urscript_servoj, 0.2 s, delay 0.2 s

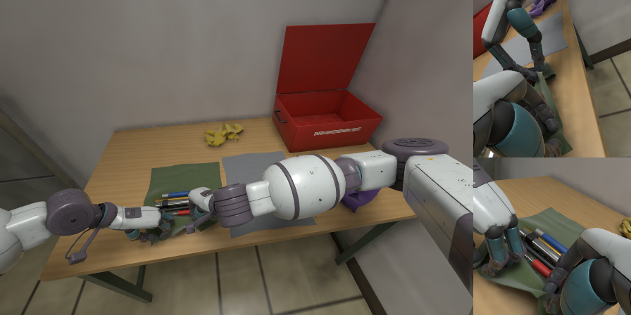R joints 90 41 -96 132 24 -68 89, 512 49 845, -6 23 -97, 96 29 1, 0, tips 21 53 151, 29 70 154, 6 67 152. L joints 87 70 -89 126 82 -40 -25, 497 192 818, 0 1 -100, -26 97 1, 15, tips 23 -48 148, 30 -80 152, 6 -86 152. Torso joints 460. Base. Head -12 45. Camera 206 -17 1420, 69 -15 -71, -21 -98 0
servoj([1.5681, 0.7103, -1.6678, 2.3094, 0.4276, -1.1947, 1.5542]) # right
rq_move(255) # right
set_thumb([0.021, 0.053, 0.151]) # right
set_index([0.029, 0.070, 0.154]) # right
set_middle([0.006, 0.067, 0.152]) # right
servoj([1.5178, 1.2288, -1.5602, 2.1922, 1.4296, -0.7036, -0.4449]) # left
rq_move(222) # left
set_thumb([0.023, -0.048, 0.148]) # left
set_index([0.030, -0.080, 0.152]) # left
set_middle([0.006, -0.086, 0.152]) # left
set_torso([0.460])
set_base([0.000, 0.000, 0.0000])
set_head([-0.2114, 0.7861])

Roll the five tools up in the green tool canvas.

servoj([1.5688, 0.7117, -1.6672, 2.3092, 0.4288, -1.1931, 1.5535]) # right
set_thumb([0.025, 0.073, 0.142]) # right
set_index([0.029, 0.054, 0.147]) # right
set_middle([0.006, 0.063, 0.150]) # right
servoj([1.5170, 1.2174, -1.5606, 2.1893, 1.4152, -0.7092, -0.4296]) # left
rq_move(185) # left
set_thumb([0.022, -0.031, 0.153]) # left
set_index([0.030, -0.086, 0.154]) # left
set_middle([0.006, -0.087, 0.154]) # left
set_base([0.000, 0.000, -0.0001])
